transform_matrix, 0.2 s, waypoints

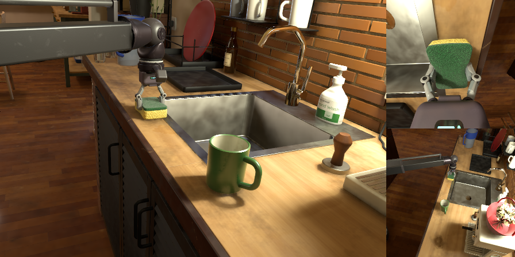R 320 1052 22, 5 -6 -100, -70 -72 1, 51. Camera 696 305 318, -29 87 -39, 94 35 8
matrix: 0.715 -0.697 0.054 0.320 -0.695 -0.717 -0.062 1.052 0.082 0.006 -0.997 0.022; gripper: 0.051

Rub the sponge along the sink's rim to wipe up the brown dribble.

matrix: 0.714 -0.698 0.053 0.320 -0.695 -0.716 -0.062 1.052 0.081 0.007 -0.997 0.049; gripper: 0.049
